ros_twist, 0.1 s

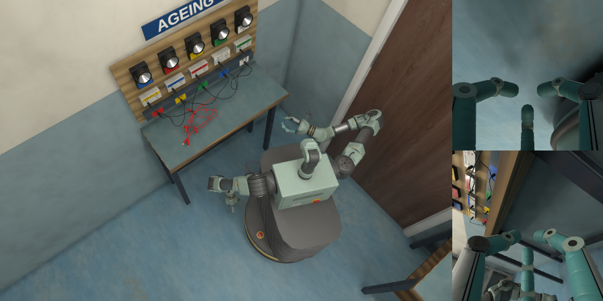R 452 -58 708, 61 79 0, 0 0 -100, 22, tips 0 -19 146, 16 9 146, -16 9 146. L 185 326 87, -24 -1 -97, 44 -89 -10, 29, tips 0 23 132, 20 -11 132, -20 -12 132. Base. Camera -465 431 2298, 45 -6 -89, -20 -98 -3

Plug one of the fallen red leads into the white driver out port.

right_twist: {linear: {x: -0.002, y: 0.004, z: -0.003}, angular: {x: 0.00, y: 0.00, z: 0.00}}
right_gripper: {position: 0.022}
right_thumb: {thumb_x: 0.000, thumb_y: 0.000, thumb_z: 0.000}
right_index: {index_x: 0.000, index_y: 0.000, index_z: 0.000}
right_middle: {middle_x: 0.000, middle_y: 0.000, middle_z: 0.000}
left_twist: {linear: {x: 0.000, y: 0.000, z: 0.000}, angular: {x: 0.00, y: 0.00, z: 0.00}}
left_gripper: {position: 0.030}
left_thumb: {thumb_x: 0.000, thumb_y: 0.000, thumb_z: 0.000}
left_index: {index_x: 0.000, index_y: 0.000, index_z: 0.000}
left_middle: {middle_x: 0.000, middle_y: 0.000, middle_z: 0.000}
cmd_vel: {linear: {x: 0.008, y: -0.019}, angular: {z: -0.20}}
